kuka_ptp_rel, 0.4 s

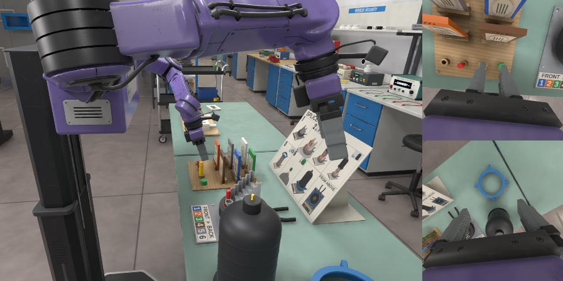R joints 143 71 45 104 63 95 19, 532 -416 395, 32 -12 -94, -35 -94 0, 94. L joints 62 55 80 133 11 90 59, 363 146 109, 30 -1 -95, -3 -100 0, 28. Torso joints 840. Base. Camera 250 -860 583, 13 92 -38, 99 -13 2

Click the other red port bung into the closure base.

R: PTP_REL {A1 -0.17, A2 -0.15, A3 0.03, A4 -0.20, A5 0.13, A6 -0.15, A7 0.00}
L: PTP_REL {A1 -2.13, A2 12.22, A3 -3.65, A4 -0.22, A5 2.03, A6 -15.07, A7 -6.43}
